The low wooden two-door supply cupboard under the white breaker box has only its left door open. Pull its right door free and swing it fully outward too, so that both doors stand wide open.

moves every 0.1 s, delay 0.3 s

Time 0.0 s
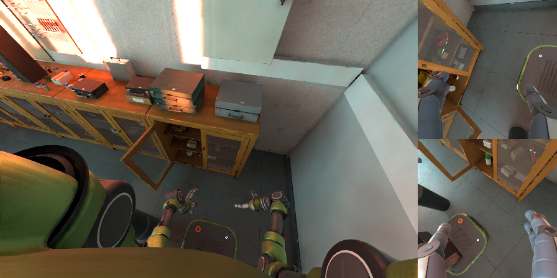C555 R558744300465585539582507556126t500425646i512574647m488574647e552660221 L476763300543581539507541409126t500575645i512426647m488426647e448657227

hold
R500501499 L500501500
R500503499e500504500 L500503500e500504500
R500507500e500508500 L500507500e500508500
R500512500e500513500 L500512499e500513499
R500517500e500517500 L500517499e500517499
R500521499e500522500 L500521499e500522500
R500525499e500525500 L500525500e500525500
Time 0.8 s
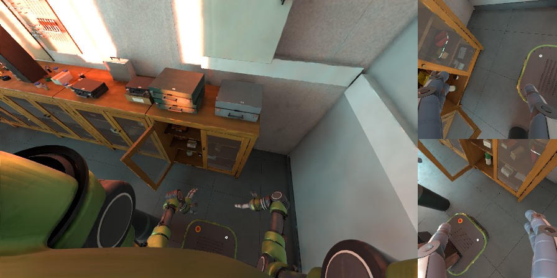C555 R558744300466585539582507556126t500425646i512574647m488574647e552660221 L476763300543581539507541409126t500575645i512426647m488426647e448657227

R500529499e500526501 L500529500e500527502
R500531500e501526502 L499531500e500527503
R500530500e501526502 L499530499e500527503
R500527500e500526500 L500527499e500526501
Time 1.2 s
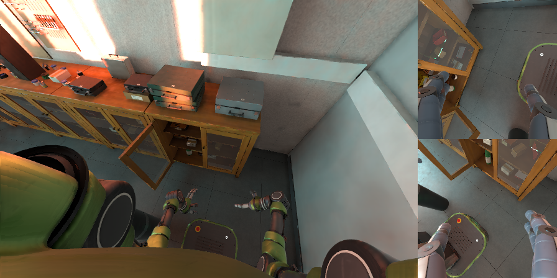C555 R558744300466585539582507556126t500425646i512574647m488574647e552660221 L476763300543581539507541409126t500575645i512426647m488426647e448657227

R499525499e500526499 L500525499e500526499
R499524499e500526499 L500525499e500526499
R499525499e500526500 L500525499e500526500
R500526500e500526500 L500526499e500526500
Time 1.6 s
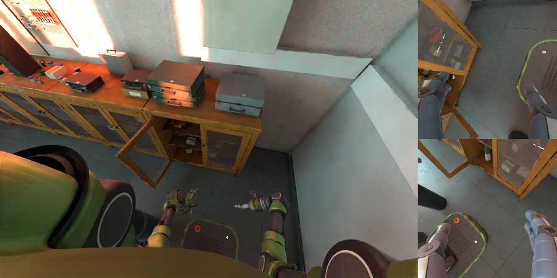C555 R558746300466585539583508556126t500425646i512574647m488574647e553660222 L476765300543581539507541409126t500575645i512426647m488426647e448657228

R500527500e500526501 L500527500e500526501
R500525500e500526500 L500526500e500526500
R500524499e500526499 L500524500e500526499
R500525499e500526500 L500525499e500526499
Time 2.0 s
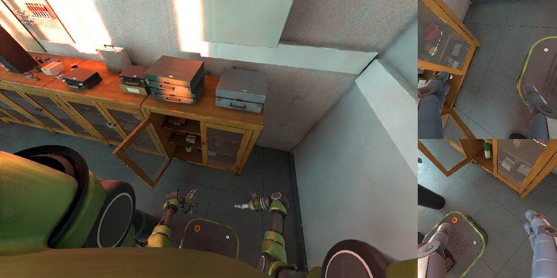C555 R558746300465585539582508556126t500425646i512574647m488574647e553660222 L476765300543581539507541409126t500575645i512426647m488426647e448657228

R500525499e500526500 L499525499e500526499
R500526500e500526500 L499526499e500526500
R500525500e500526500 L500525500e500526500
R500526500e500526500 L500526500e500526501
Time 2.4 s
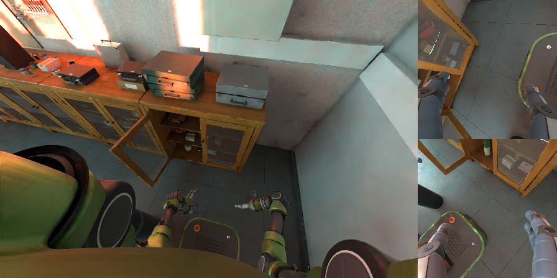C555 R558745300465585539582508556126t500425646i512574647m488574647e553660222 L476765300543581539507541409126t500575645i512426647m488426647e448657228

R500525499e500526500 L500525500e500526500
R500526499e500526500 L500526500e500526500
R500525499e500526500 L500525499e500526499
R500525500e500526500 L500526499e500526500
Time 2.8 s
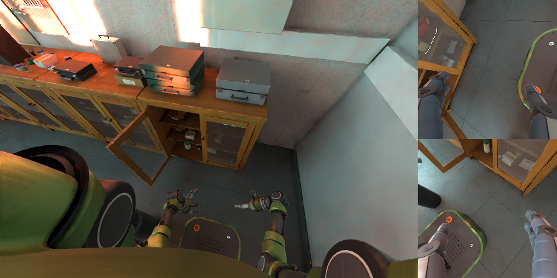C555 R558746300466585539582507556126t500425646i512574647m488574647e553660222 L476765300543581539507541409126t500575645i512426647m488426647e448657228

R500525500e500526500 L500526499e500526500
R499526500e500526500 L500526500e500526500
R499526500e500526500 L500525500e500526500
R500525500e500526499 L500524500e500526499
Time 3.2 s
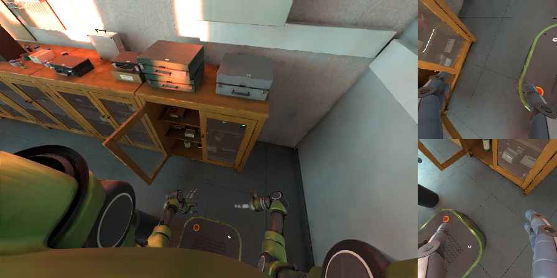C555 R558746300465585539582508556126t500425646i512574647m488574647e553660222 L476765300543581539507541409126t500575645i512426647m488426647e448657228

R500526499e500526500 L500526500e500526500
R500526499e500526500 L500526499e500526500
R500525499e500526500 L499525499e500526500
R500525500e500526500 L499525500e500526500
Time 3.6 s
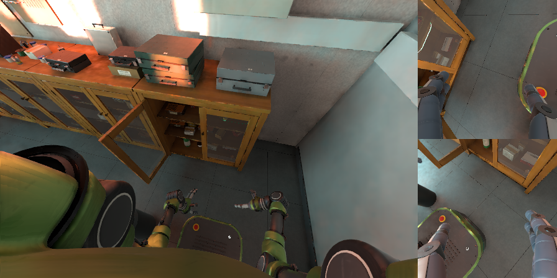C555 R558746300466585539582507556126t500425646i512574647m488574647e553660222 L476765300543581539507541409126t500575645i512426647m488426647e448657228

R500525500e500526500 L500526500e500526500
R500524500e500526499 L500525500e500526500
R500521500e499526498 L500522499e500525497
R500517499e498524497 L500517499e500523495
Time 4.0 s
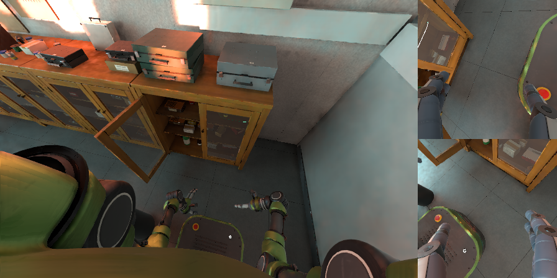C555 R558746300465585539582508556126t500425646i512574647m488574647e553660222 L476764300543581539507541409126t500575645i512426647m488426647e448657228

R500513499e499518498 L500513499e500517496
R500509499e499510499 L500508500e500510499
hold
hold
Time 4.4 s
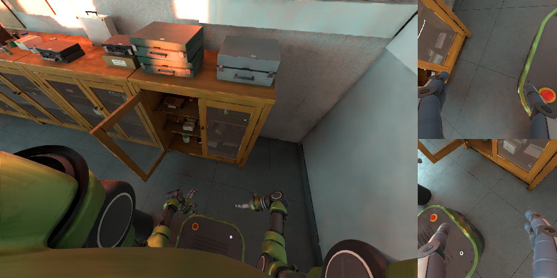C555 R558744300466585539582507556126t500425646i512574647m488574647e553660221 L476763300543581539507541409126t500575645i512426647m488426647e448657227

hold
R502500500500501500500 L500496509502500500500t500498500i500502500m500502500
R506500499500502500500 L499491518503500501500t500490500i500510500m500510500
R510500499500504500500 L499484531505499501500t500488500i500512500m500512500
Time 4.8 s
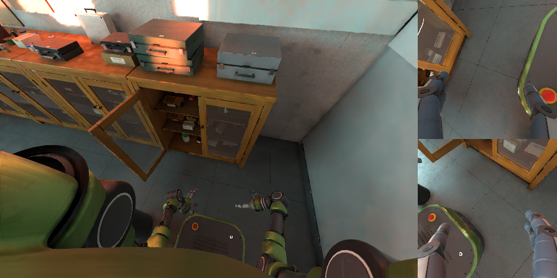C555 R558744300466585539582507556126t500425646i512574647m488574647e552660221 L476763300543581539507541409126t500575645i512426647m488426647e448657227

R513500498500505500500 L499480538507499502500t500489500i500511500m500511500
R515500498500507500500 L499476547509499502500t500489500i500511500m500511500
R517500498500507500500 L499474552510499502500t500489500i500511500m500511500
R518500497500508500500 L499473556511499502500t500489500i500511500m500511500
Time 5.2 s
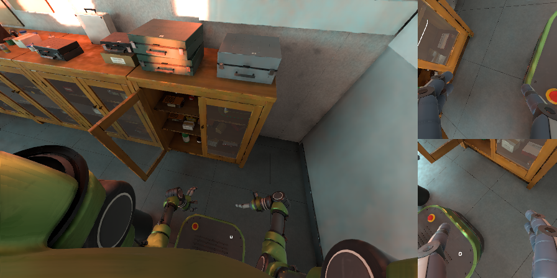C555 R560744300466585540584508554126t500425646i512574647m488574647e552660221 L476760306542580542506543410115t500567646i512435647m488435647e448657229

R518500497500508500500 L500472556511499503500t500489500i500511500m500511500
R518500496500508500500 L500472556511499503500t500489500i500511500m500511500
R518500496500507499500 L501472556511499503500t500489500i500511500m500511500
R518500495500507499500 L501473556512498503500t500489500i500511500m500511500
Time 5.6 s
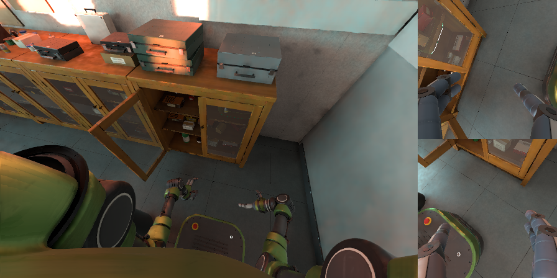C555 R566744299470585543588508547126t500425646i512574647m488574647e552660222 L475751324540576551506554416089t500554646i512448647m488448647e448659234

R518499495500507499500 L501474557512498503500t500496500i500503500m500503500
R518499494500508500500 L501474557513499503500t500485497i500511498m500511498
R518499494500508500500 L502474557513499503500t500496499i500503499m500503499
R518500493500508500500 L502474557514499503500t500485497i500512498m500512498
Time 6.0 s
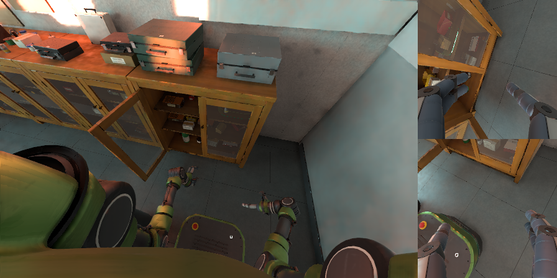C555 R572744298474585545592507539126t500425646i512574647m488574647e551660222 L476742344536570562505564424064t500541646i512460647m488460647e448660243

R517500493500508500500 L503474557514498503500t500504501i500498501m500498501
R517500493500508500500 L504475557514498503500
R517500492500508500500 L505475557515498503500i500495501m500495501
R517500492500507500500 L506476557515498504500
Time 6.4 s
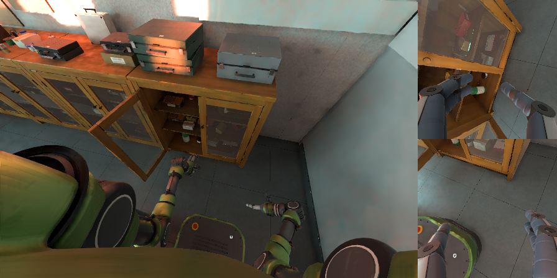C555 R579744296478585548595508530126t500425646i512574647m488574647e551660222 L476732365533561572503576435047t500531644i512467646m488467646e449661253

R517499491500507499500 L506477557516498504500
R517499491500507499500 L507478558517498504500
R516499491500508500500 L508480556518499504500
R514500492500507500500 L509483551517499504500
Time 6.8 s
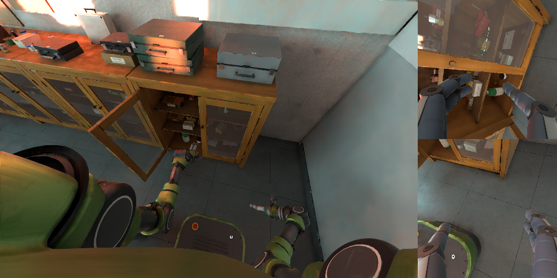C555 R585744294483585550598508521126t500425646i512574647m488574647e550660223 L477724385529548583501586449053t500535645i512465647m488465647e450660265

R511500492500506500500 L508486543515498503500
R509500494500504500500 L507489532511498503500
R506500495500503500500 L505492522508499502500
L503496512
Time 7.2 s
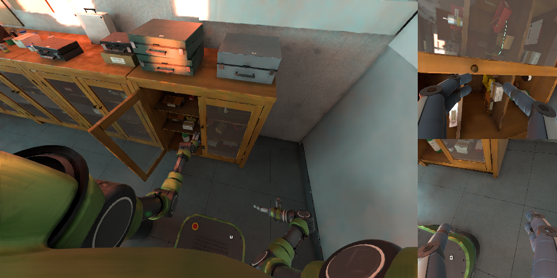C555 R591744291487585551599508512126t500425646i512574647m488574647e550660223 L480716406525531592498595468054t500536645i512465647m488465647e453657279

hold
L500499500501500500500
hold
hold
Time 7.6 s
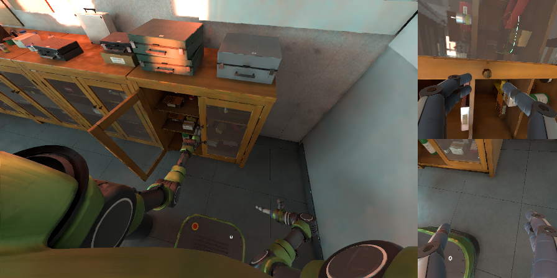C555 R594744289489585551599508508126t500425646i512574647m488574647e549660224 L482713415523521595495598479054t500536645i512465647m488465647e455654286

L502501507t500496500i500504500m500504500
L504503515t500495500i500505500m500505500
R500499500 L507505524t500495500i500505500m500505500
L508506526t500495500i500505500m500505500
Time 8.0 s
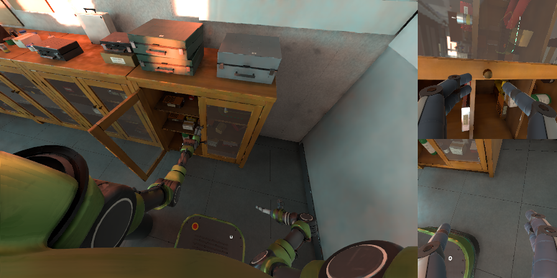C555 R594744289490585551599508507126t500425646i512574647m488574647e549660224 L482713415523521595495598480054t500536645i512465647m488465647e455654286

L507505523t500495500i500505500m500505500
L505503516t500495500i500505500m500505500
L503502510t500495500i500505500m500505500
L502500507t500495500i500505500m500505500
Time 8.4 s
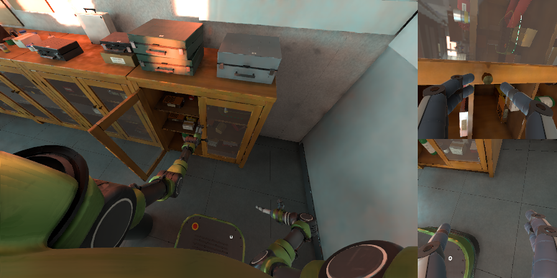C555 R594744289490585551599508507126t500425646i512574647m488574647e549660223 L484715423523520595495598480044t500531645i512470647m488470647e457650296

L502500505t500495500i500505500m500505500
L502500504t500495500i500505500m500505500
Lt500495500i500505500m500505500
Lt500495500i500505500m500505500
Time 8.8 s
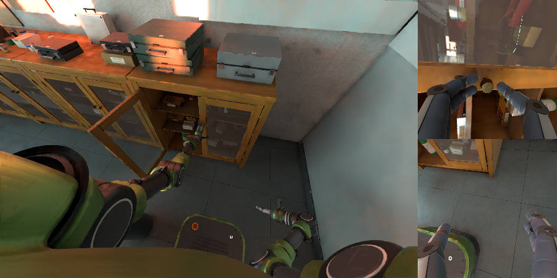C555 R594744289490585551599508508126t500425646i512574647m488574647e549660223 L486716428523520595495598480032t500524645i512476647m488476647e459645304

Lt500495500i500505500m500505500
Lt500495500i500505500m500505500
Lt500501500i500505500m500505500
Lt500501500i500505500m500505500
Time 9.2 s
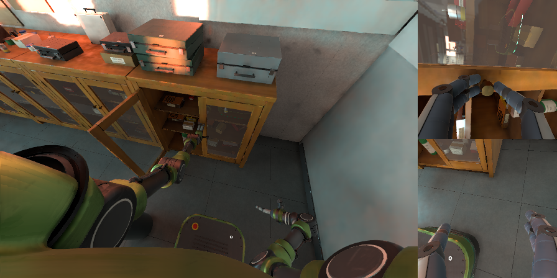C555 R594744289489585551599508508126t500425646i512574647m488574647e549660223 L486717429523521595495598480020t500519645i512481647m488481647e459643306

Lt500498500i500501500m500501500
Lt500485495i500507497m500508497
Lt500474487i500516492m500516492
L499499499t500468481i500523488m500523488
